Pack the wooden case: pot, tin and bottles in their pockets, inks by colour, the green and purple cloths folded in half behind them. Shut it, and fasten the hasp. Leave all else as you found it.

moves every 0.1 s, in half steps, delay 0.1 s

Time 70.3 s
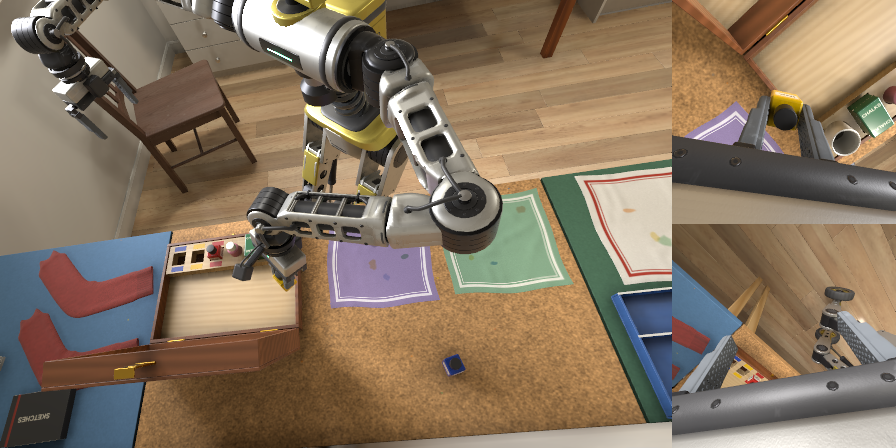C559 R347633410500600500540500592110e359584481 L446666315481597483433500575031e526603310

L400498539500530500500
L400496539500528500500
L401496541501528501500
L403498539500530503500
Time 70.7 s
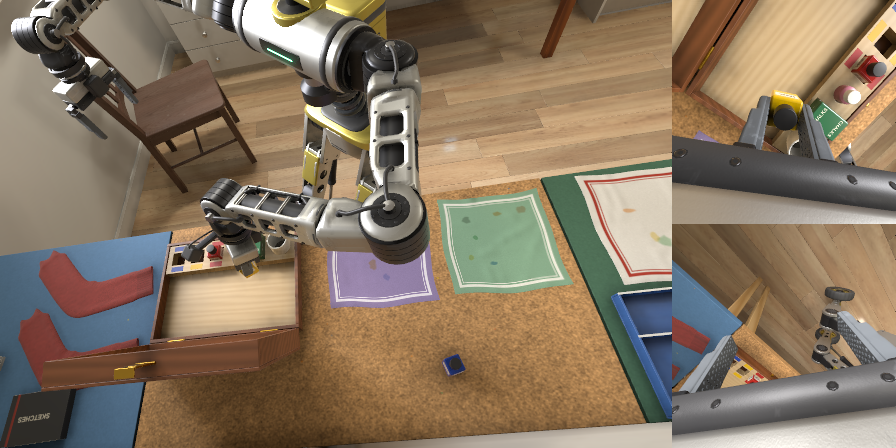C559 R347633410500600500540500592110e359584481 L424665324478597488451500587031e504602308

L401498538499530501500
L400498539499528501500e406500528
L401498541499528501500e410500535
L404504538500528500500e415508541
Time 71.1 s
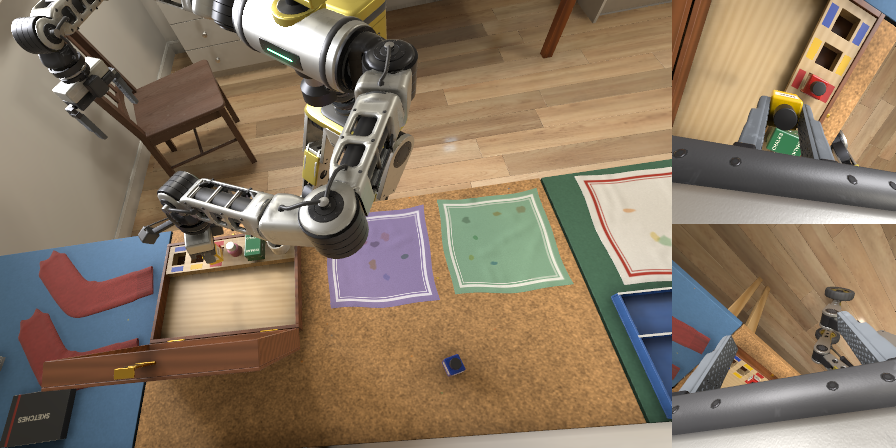C559 R347633410500600500540500592110e359584481 L402665332475597493472500596031e483603313

L411514534501526501500e425518543
L436536525500518503500e444528536
L461558514499512501500e465534527
L483560505e484528515
